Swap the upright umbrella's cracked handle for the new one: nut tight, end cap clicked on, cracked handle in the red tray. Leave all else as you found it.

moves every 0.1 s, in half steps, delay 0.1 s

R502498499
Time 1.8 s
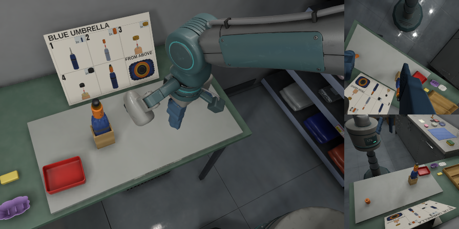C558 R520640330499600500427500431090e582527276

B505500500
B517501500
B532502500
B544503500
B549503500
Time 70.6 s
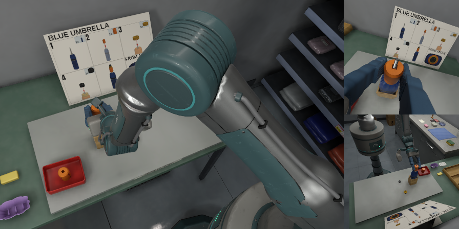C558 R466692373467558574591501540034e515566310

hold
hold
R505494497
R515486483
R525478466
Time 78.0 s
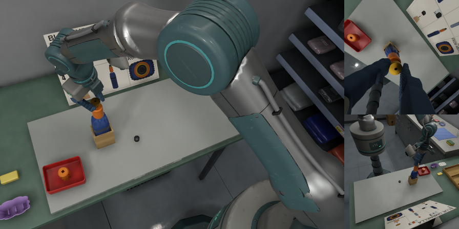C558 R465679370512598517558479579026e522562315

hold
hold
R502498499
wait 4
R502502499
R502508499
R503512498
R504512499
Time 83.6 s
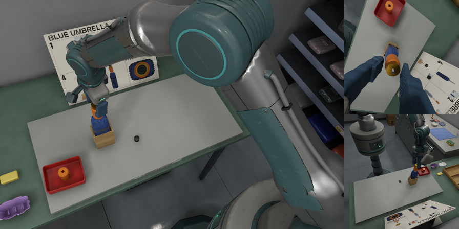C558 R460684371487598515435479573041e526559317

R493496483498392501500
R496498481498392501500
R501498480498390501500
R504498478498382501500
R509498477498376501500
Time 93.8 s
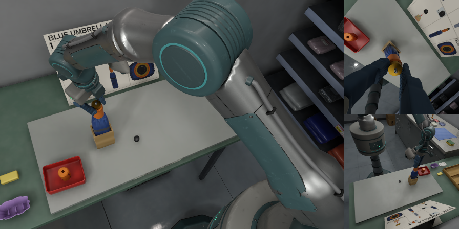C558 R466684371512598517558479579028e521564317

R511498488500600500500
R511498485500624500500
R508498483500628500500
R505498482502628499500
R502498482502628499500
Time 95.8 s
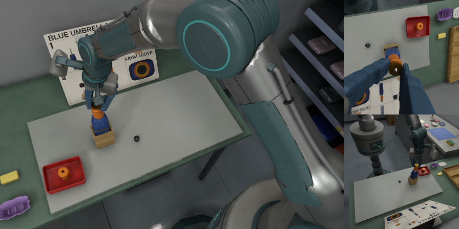C558 R459684368479598503403479514027e528559321

R507498510503604501500
R511498509503602501500
R513498508503604501500
R515498507502606499500
R515498504502610499500
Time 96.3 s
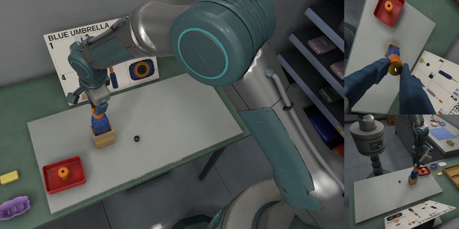C558 R461684371490598518453479586027e526558317

R518498502502614499500
R514498500502586499500
R508498502502542499500
hold
R503498501
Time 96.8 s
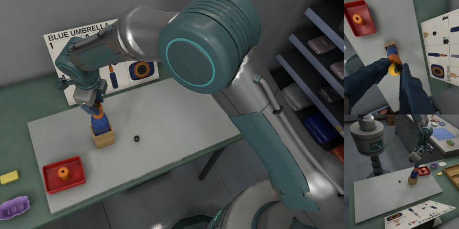C558 R464684371503598520517480597027e523561316

hold
R503498501503500501514
hold
hold
R503498501502500499500
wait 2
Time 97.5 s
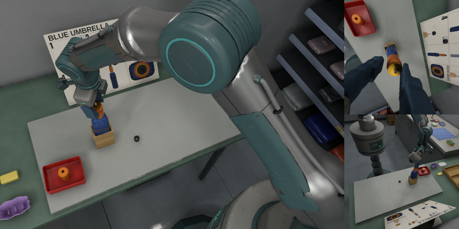C558 R464684371503598520517479596041e523561316

R500498500500486500500
R492498503500444500500
R487498506498404501500
R486496500498388501500
R487496495499390503500
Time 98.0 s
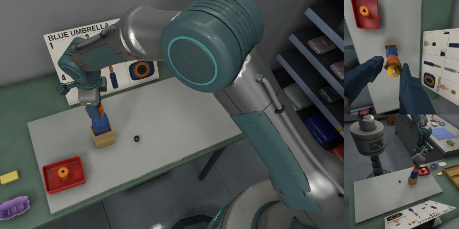C558 R462685372497598520483480596041e524560316

R486496487499392503500
R490498485498394501500
R491498484498394501500
R493498483498394501500
R496496481499392503500
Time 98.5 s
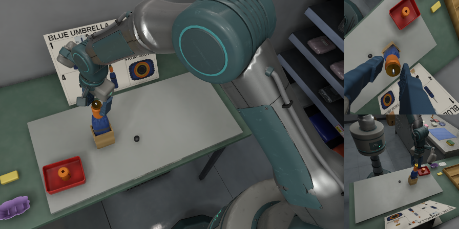C558 R459685369482598509412480543041e527559319

R502496479498384501500
R509498477498376501500
R511498478498372501500
R515498480498372501500
R520496484497372499500
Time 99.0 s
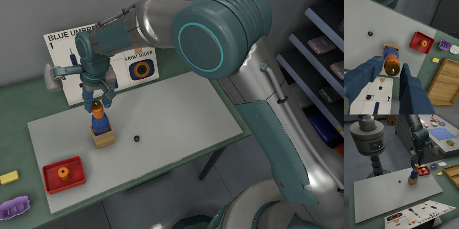C558 R459684364483598489418480447041e527562323

R524498489497372499500
R524498493497372499500
R525498497498374501500
R526498502500374500500
R525498507500372500500
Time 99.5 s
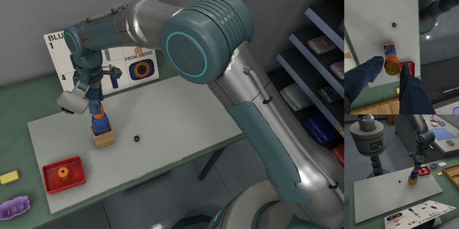C558 R464684362502598479512479403041e524568325

R521498512499372498500
R519498516499372498500
R514498520500374500500
R508496522500372500500
R503496522502372499500
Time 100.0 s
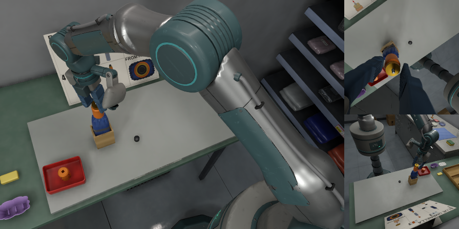C558 R468685366519598493593480469041e520570322

R499498520502372499500
R494498519500374500500
R490496517500380500500
R491496508501418502500
R494496499501464502460
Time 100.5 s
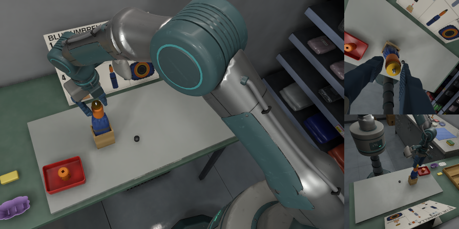C558 R467685371515598514569479569041e521565318

hold
hold
hold
R503498498500506500500
R508498494500546500500
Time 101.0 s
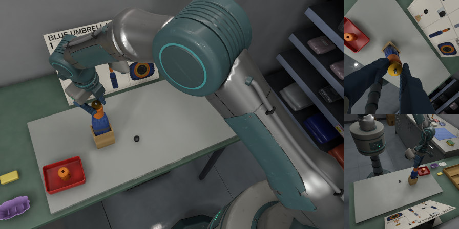C558 R466684371512598517558479579029e521564317

R511498488500592500500
R510498483500622500500
R509498482502628499500
R506498481502628499500
R504498481500628500500
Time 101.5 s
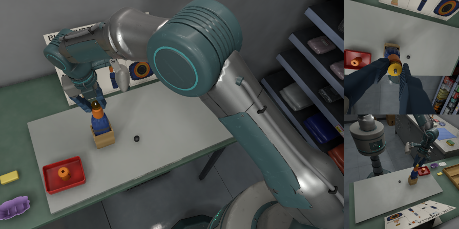C558 R467684368520598504596480518029e519569319

R499498481500628500500
R496498483500626500500
R493498486500626500500
R489498488498628501500
R487498492498628501500
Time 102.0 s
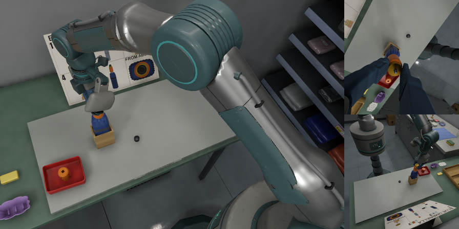C558 R466684364512598484559480421029e521571324

R485498496500628500500
R484498499500628500500
R485498503500628500500
R487498506501628502500
R490498510501628502500
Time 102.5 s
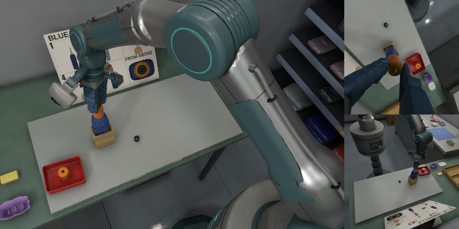C558 R461684364491598482455480413029e526566325

R494498512501626502500
R497498514500626500500
R500498514500620500500
R504498512502612499500
R505498511502606499500
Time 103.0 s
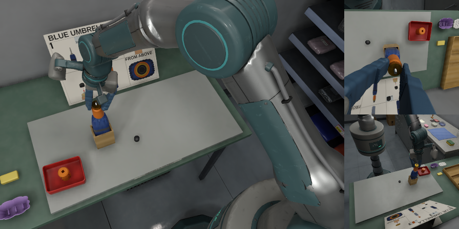C558 R459684368479598500402479501029e528560321

R507498510503604501500
R511498509503604501500
R513498508502604499500
R515498507502604499500
R517498503502608499500
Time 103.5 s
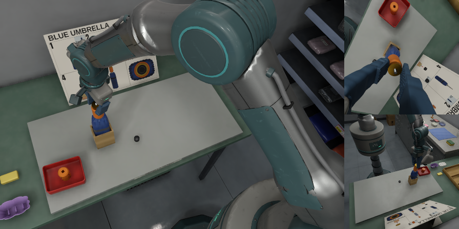C558 R461685371487598516442480579029e526559317

R518498502502616499500
R514498500502594499500
R509498499502550499500
hold
R504498499502502499500
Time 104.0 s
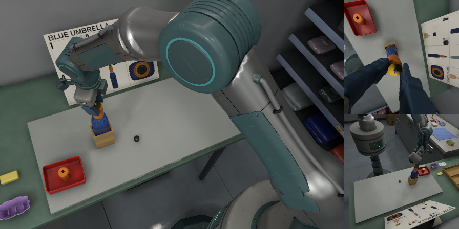C558 R464685371503598520516480597029e523561316

hold
hold
R503498501503500501512
hold
hold
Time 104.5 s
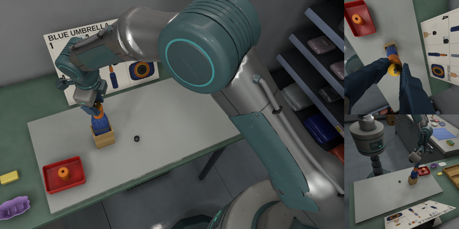C558 R464685371503598520517480596033e523562316

hold
R502498499500492500500
R495498503500454500500
R487498506500412500500
R484496501498390501500
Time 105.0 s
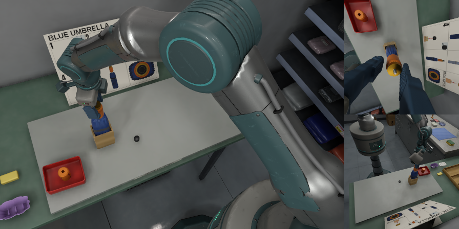C558 R463685372500598521498479598041e523561316

R485496496498388501500
R486496490498392501500
R488498486498394501500
R491496484499396503500
R495496482499394503500
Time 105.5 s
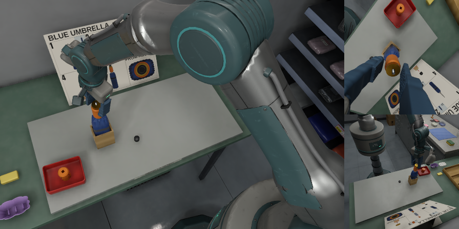C558 R459685370483598511419480555041e526559318

R498496480498392501500
R501498480498386501500
R504498478498380501500
R510498479498376501500
R515498480498376501500
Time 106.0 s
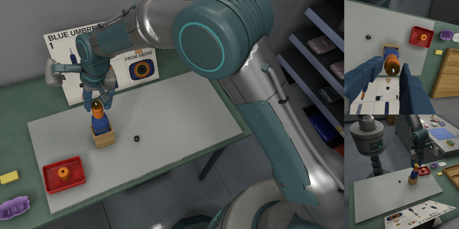C558 R458685365481598493410480462041e528561322

R519498482497376499500
R521498485497376499500
R523498491497376499500
R524496496498376501500
R524498500500376500500
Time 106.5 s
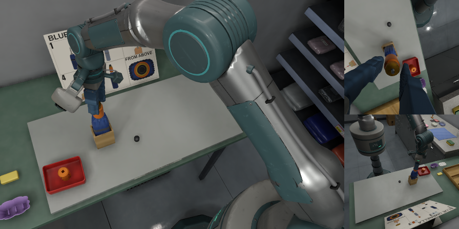C558 R463685362498598479492479403041e525567325

R522498504500382500500
R515498507499420498500
R505498507499466498460
hold
R501496502
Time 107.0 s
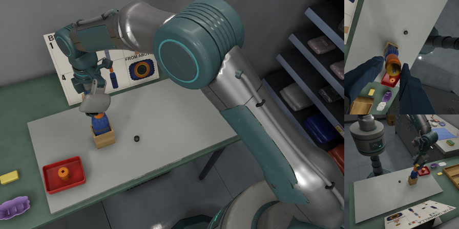C558 R466685363511598483556479420041e522571324

hold
hold
hold
hold
R503498498
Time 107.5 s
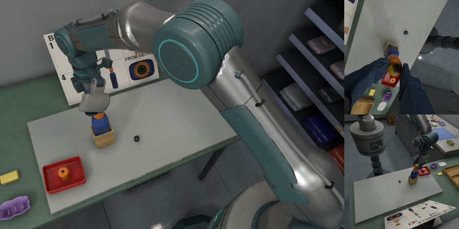C558 R466685364512598483555479419030e521571324

R503498498500504500500
R497498495500542500500
R491498494500590500500
R487498495500618500500
R484498499500624500500
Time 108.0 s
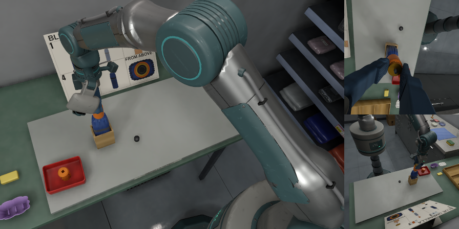C558 R464685363504598480519479404029e523570325

R484498501501624502500
R486498505501624502500
R488498508501622502500
R491498511500624500500
R494498512500624500500
